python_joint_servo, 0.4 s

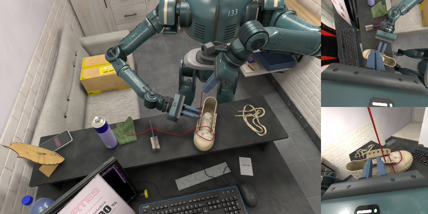R joints 56 49 -77 100 -35 35 -77, 450 -34 91, 7 97 -24, 98 -11 -15, 14. L joints 101 25 -76 92 -76 78 -21, 480 -14 287, 13 -48 -87, -99 -3 -14, 2. Torso joints 486. Base. Camera 951 -30 785, -59 -19 -79, -20 98 -9
right.servo_j([0.982, 0.860, -1.345, 1.750, -0.608, 0.610, -1.350])
right.gripper.move(0.014)
left.servo_j([1.762, 0.444, -1.330, 1.599, -1.333, 1.362, -0.364])
left.gripper.move(0.002)
torso.move(0.486)
base.move(0.000, 0.000, 0.000)

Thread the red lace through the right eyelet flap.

right.servo_j([0.984, 0.859, -1.351, 1.750, -0.613, 0.609, -1.346])
left.servo_j([1.915, 0.364, -1.335, 1.529, -1.351, 1.471, -0.326])
left.gripper.move(0.000)
